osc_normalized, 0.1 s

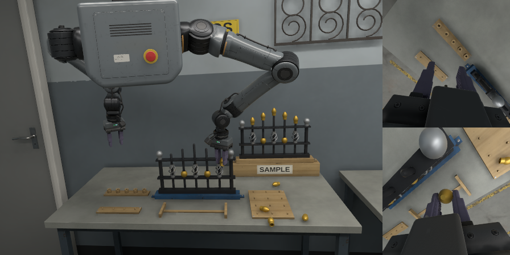R 169 -338 985, 12 -1 -99, -67 -74 -7, 25. L 344 162 1074, 19 7 -98, 37 -93 0, 44. Base. Camera -1088 -66 1468, 97 -11 -24, -12 -99 -6

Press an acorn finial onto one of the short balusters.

[0.037, 0.007, 0.073, -0.055, -0.091, 0.109, 1.00, 0.000, 0.000, 0.000, 0.000, 0.000, 0.000, 0.07, 0.000, 0.000, 0.000]
